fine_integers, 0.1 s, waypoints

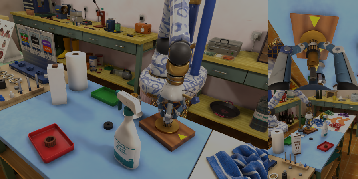R 431 218 72, 0 1 -100, 74 -67 0, 34, tips 0 -25 146, 21 12 147, -22 12 147. Base. Camera 1020 428 502, -75 -48 -47, -56 82 6
43052,21784,7245,-28682,-12722,-56,3371,0,-2467,14642,2137,1235,14668,-2193,1244,14675,0,0,0

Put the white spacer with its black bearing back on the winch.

43052,21784,8745,-28645,-12793,-56,5174,0,-3635,14641,3174,1758,14671,-3122,1866,14679,-6,34,-4
